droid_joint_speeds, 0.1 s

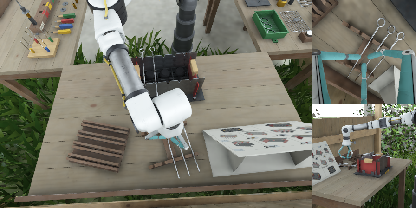R joints 78 49 -86 51 -93 80 100, 650 -426 63, 0 0 -100, 14 99 0, 22, tips 0 -17 168, 15 9 168, -15 9 167. Torso joints 393. Base. Camera 789 -513 697, -43 14 -89, 39 92 -4

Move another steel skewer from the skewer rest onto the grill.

[-0.19, -0.10, 0.00, -0.16, 0.00, -0.20, -0.06, 0.87, 0.000, 0.000, 0.000, 0.000, 0.000, 0.000, 0.000, 0.000, 0.000, 0.000, 0.000, 0.000, 0.00]
